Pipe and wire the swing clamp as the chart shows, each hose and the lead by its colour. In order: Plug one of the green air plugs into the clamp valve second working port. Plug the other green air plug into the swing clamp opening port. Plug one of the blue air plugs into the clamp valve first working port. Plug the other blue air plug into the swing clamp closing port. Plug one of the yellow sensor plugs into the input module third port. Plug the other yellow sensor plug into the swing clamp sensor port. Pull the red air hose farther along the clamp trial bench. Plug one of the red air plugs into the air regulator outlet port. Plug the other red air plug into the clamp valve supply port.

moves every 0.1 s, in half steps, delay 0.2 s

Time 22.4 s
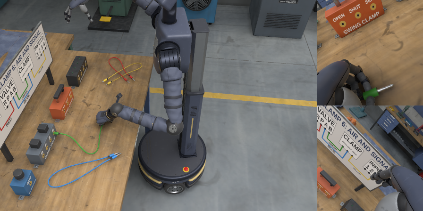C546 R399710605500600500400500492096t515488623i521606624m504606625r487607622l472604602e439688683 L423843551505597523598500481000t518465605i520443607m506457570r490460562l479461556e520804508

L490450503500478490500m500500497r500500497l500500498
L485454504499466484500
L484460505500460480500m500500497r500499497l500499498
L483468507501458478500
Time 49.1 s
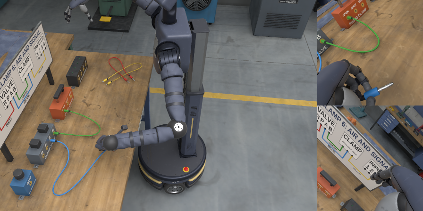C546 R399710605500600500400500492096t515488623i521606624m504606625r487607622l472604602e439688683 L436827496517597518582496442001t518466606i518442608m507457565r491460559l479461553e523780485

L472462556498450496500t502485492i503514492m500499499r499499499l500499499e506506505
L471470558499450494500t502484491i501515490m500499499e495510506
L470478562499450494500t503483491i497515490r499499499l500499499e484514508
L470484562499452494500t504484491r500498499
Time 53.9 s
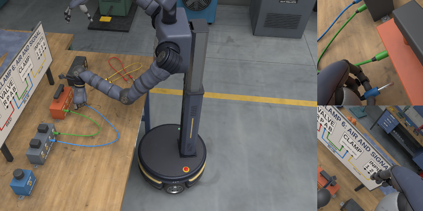C546 R399710605500600500400500492096t515488623i521606624m504606625r487607622l472604602e439688683 L380834575488596525501475597002t519465606i519442607m507455562r490456556l478458551e458798554

hold
hold
hold
hold
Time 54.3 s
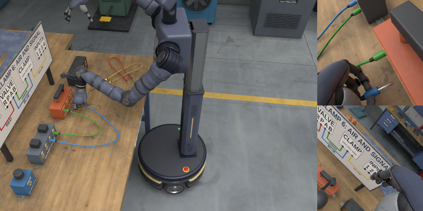C546 R399710605500600500400500492096t515488623i521606624m504606625r487607622l472604602e439688683 L380834575486595526507475596002t519465606i519442607m507455562r490456556l478458551e460799553

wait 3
L489500502502502501500
L478502504
L478500504
L483500503e485486497
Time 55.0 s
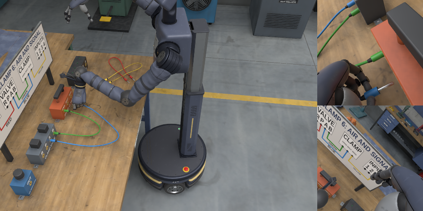C546 R399710605500600500400500492096t515488623i521606624m504606625r487607622l472604602e439688683 L377834575486595527508474596002t519465606i519442607m507455562r490456556l478458551e458797554

hold
hold
hold
hold
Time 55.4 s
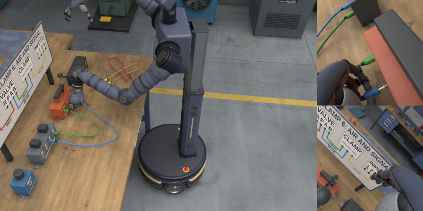C546 R399710605500600500400500492096t515488623i521606624m504606625r487607622l472604602e439688683 L375834575486595527508474596002t519465606i519442607m507455562r490456556l478458551e456796553

hold
hold
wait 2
L492500501
L483500503
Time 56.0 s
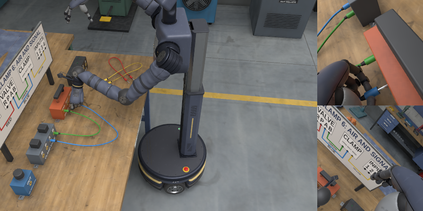C546 R399710605500600500400500492096t515488623i521606624m504606625r487607622l472604602e439688683 L375834575486595527508474596002t519465606i519442607m507455562r490456556l478458551e456796553

L483498503
L483498503t503491496i501509495m500500501e485486497
L485500504t503489495i501511494e486484492
L486500502t503487494i502512493e487486493
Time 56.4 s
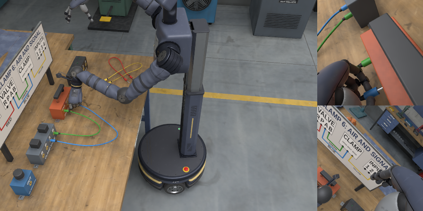C546 R399710605500600500400500492096t515488623i521606624m504606625r487607622l472604602e439688683 L372834576486595527508474596002t518465606i519442607m507455562r490456556l478458551e454793554

L483500503t504486493i503514493
L479498505t504484492i503515491
L474498508t505484491i502516490
L471500509e481476506
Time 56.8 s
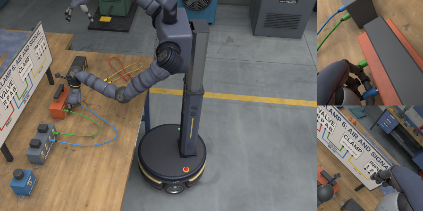C546 R400710605500600500400500492096t515488623i521606624m504606625r487607622l472604602e439688683 L371834576486595527507474596001t517465605i519442607m506455563r490456556l478458551e452791553

L471500509e479474502
L473500510e481476506
Lt503485492
hold
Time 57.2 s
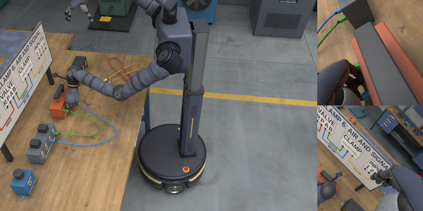C546 R400710605500600500400500492096t515488623i521606624m504606625r487607622l472604602e439688683 L368834576486595527507474596000t516464604i518442607m506455563r490456556l478458551e449787554

L479500509
hold
L484500508
L491500506
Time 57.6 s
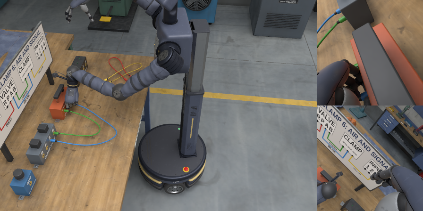C546 R400710605500600500400500492096t515488623i521606624m504606625r487607622l472604602e439688683 L368834576486595527507474596000t514464604i518442607m506455563r490456556l478458551e448787554

L498500503
L503500502
L507500500
L507500500
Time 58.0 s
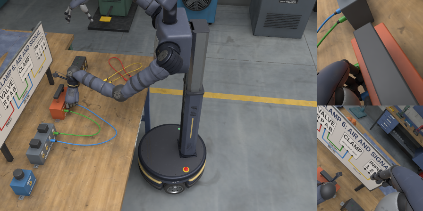C546 R399710605500600500400500492096t515488623i521606624m504606625r487607622l472604602e439688683 L368834576485595527507474596000t515464604i518442607m506455563r490456556l478458551e449789552

L506500502
hold
R503500500 L504500501
hold
Ri499500500m500493500r500499500 L506500502
